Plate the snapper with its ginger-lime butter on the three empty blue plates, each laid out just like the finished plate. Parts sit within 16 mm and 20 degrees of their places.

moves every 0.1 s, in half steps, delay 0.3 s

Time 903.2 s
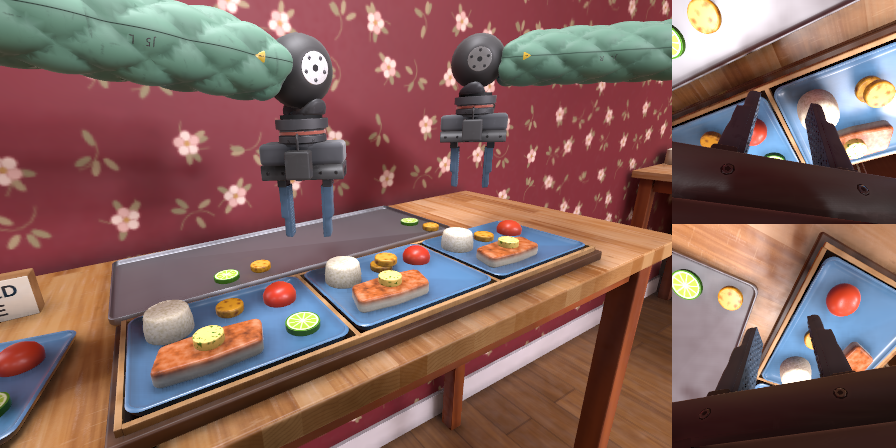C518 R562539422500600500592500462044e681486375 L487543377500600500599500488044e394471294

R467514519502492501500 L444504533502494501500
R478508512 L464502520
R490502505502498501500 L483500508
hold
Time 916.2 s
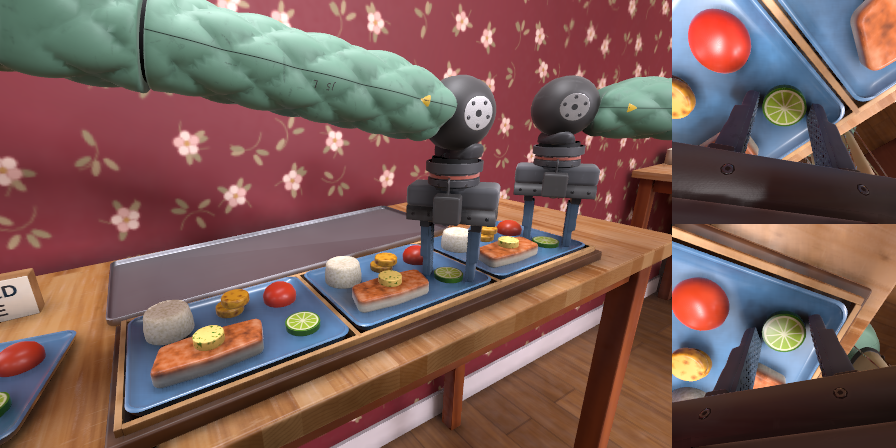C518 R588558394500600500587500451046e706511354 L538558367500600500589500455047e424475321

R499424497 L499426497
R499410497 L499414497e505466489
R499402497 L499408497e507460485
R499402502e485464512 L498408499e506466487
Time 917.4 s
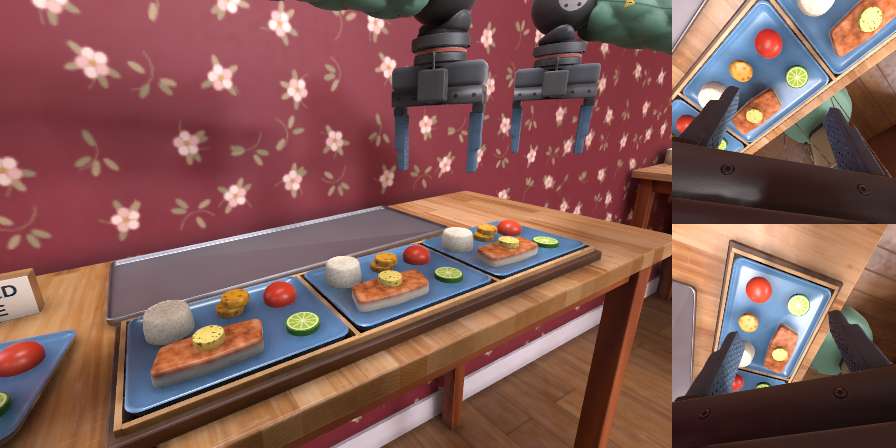C518 R588521405500600500587500451080e701498358 L533521375500600499589499455081e423459314

L499496497
R499496497
hold
hold
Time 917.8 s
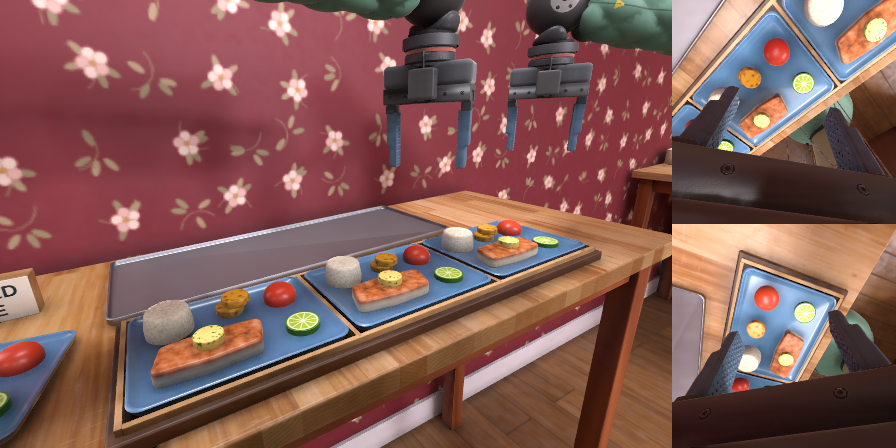C518 R588521408500600500587500451080e700497359 L532521378500600499589500454081e423460314

hold
hold
hold
hold
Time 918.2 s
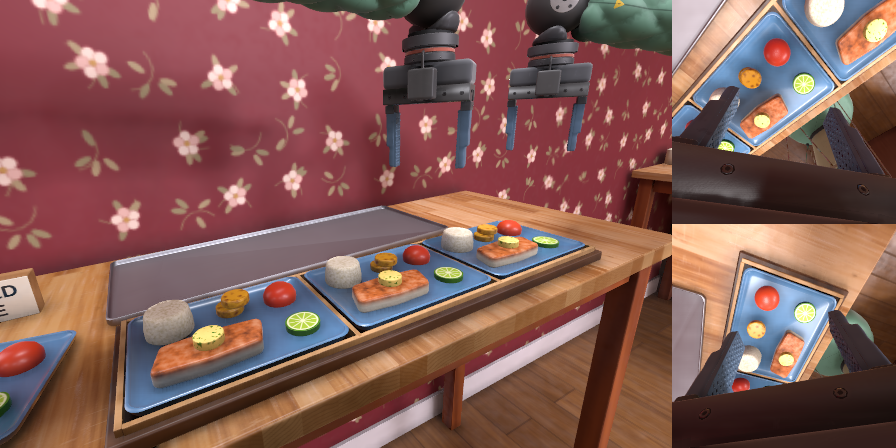C518 R588521408500600500587500451080e700497359 L532521378500600499589500455081e423460314

hold
hold
hold
hold
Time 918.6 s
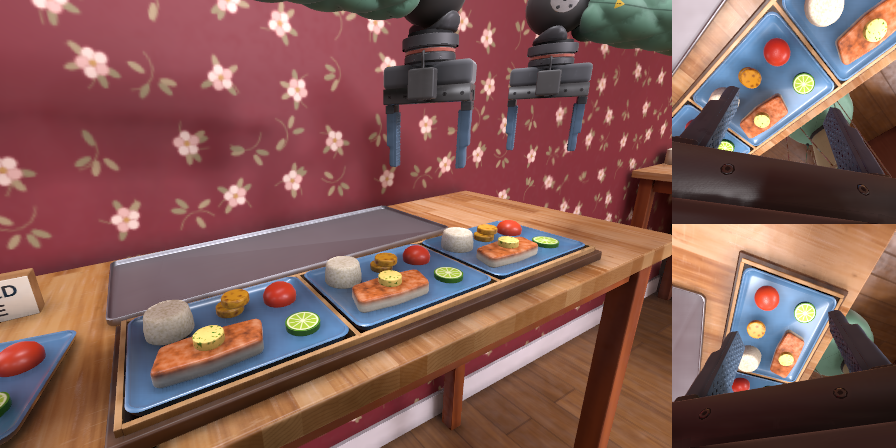C518 R588521408500600500587500451080e700497359 L532521378500600500589500455081e423460314

hold
hold
hold
hold
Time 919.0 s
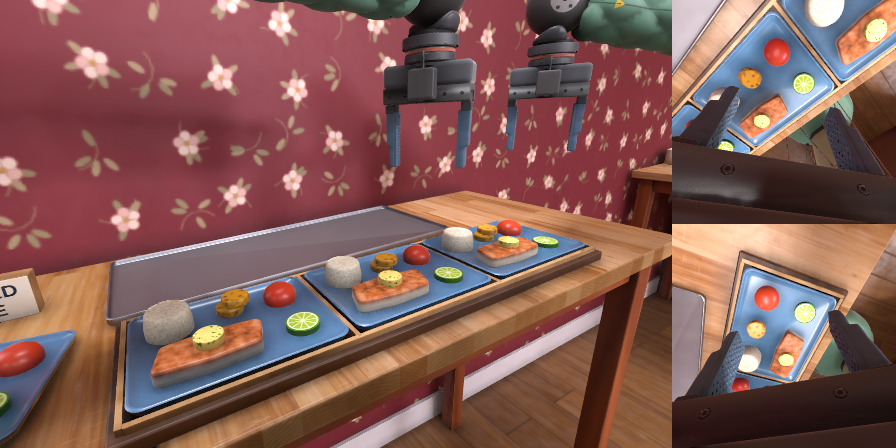C518 R588521408500600500587500451080e700497359 L532521378500600500589500455081e423460314

done
